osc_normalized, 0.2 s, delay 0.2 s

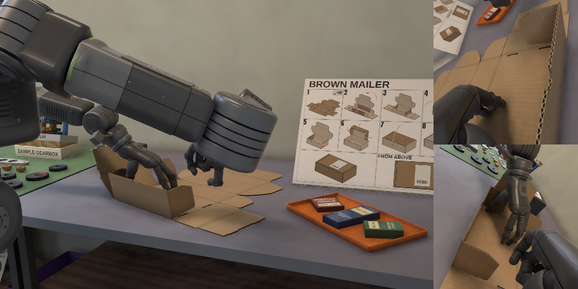R 434 -144 84, 0 20 -98, 15 97 20, 29, tips 16 17 107, 16 77 108, 6 44 74, -10 40 66, -21 39 59. L 441 60 14, 2 -2 -100, -61 79 -3, 96, tips 15 14 122, 21 -104 125, 4 -109 124, -13 -107 122, -28 -104 102. Base. Camera -356 -944 427, 71 67 -22, 68 -73 -4

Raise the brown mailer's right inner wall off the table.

[0.009, -0.205, -0.128, -0.051, -0.020, 0.031, 0.40, 0.000, 0.000, 0.000, 0.000, 0.000, 0.000, 0.000, 0.000, 0.000, 0.000, 0.000, 0.000, 0.000, 0.000, 0.000, 0.000, 0.000, 0.000, 0.000, 0.000, 0.000, -0.86, 0.005, 0.005, -0.006, -0.001, -0.007, -0.007, 0.000, -0.007, 0.001, 0.000, 0.000, 0.000, 0.000, 0.000, 0.000, 0.000, 0.000, 0.000]
